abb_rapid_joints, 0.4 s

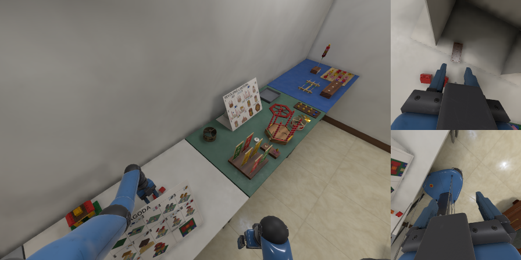R joints 2 -33 136 0 -103 0, 232 -221 252, 0 0 -100, -3 -100 0, 94. L joints 11 25 40 17 -87 -146, 461 227 81, -29 -35 -89, -76 65 0, 45. Torso joints 840. Base. Camera 110 0 1025, 68 0 -73, 0 -100 0
T_ROB_R: MoveAbsJ [2.0,-33.0,136.1,0.0,-103.0,-0.4], vmax, fine, tool0;
T_ROB_R: g_MoveTo 94.0;
T_ROB_L: MoveAbsJ [11.3,24.6,39.9,16.7,-86.5,-146.1], vmax, fine, tool0;
T_ROB_L: g_MoveTo 45.1;
Set_torso [839.7];
Set_base [0.0,0.0,0.0];

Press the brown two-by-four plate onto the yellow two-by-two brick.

T_ROB_R: MoveAbsJ [2.0,-32.9,136.5,0.0,-103.5,-0.3], vmax, fine, tool0;
T_ROB_L: MoveAbsJ [11.3,24.4,40.9,16.7,-87.1,-145.7], vmax, fine, tool0;
Set_torso [831.6];
Set_base [0.1,0.1,0.0];
